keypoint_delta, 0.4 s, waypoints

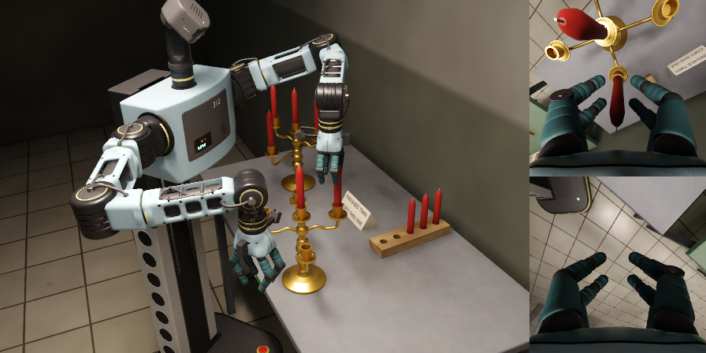R -67 767 908, 0 100 0, 83 1 -56, 28, tips 19 -22 131, 19 22 131, -19 22 131, -19 -22 131. L 125 724 1255, -1 100 -2, 28 2 96, 32, tips 19 24 131, 19 -24 131, -19 -25 131, -19 25 131. Base. Camera 1828, -3 50 87, 100 7 0

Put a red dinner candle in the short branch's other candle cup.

R500500500504500497496500503t500500500i500500500m500500500r500500500 L500472500502500504499500495t500500500i500499500m500500500r500501500 B500500500
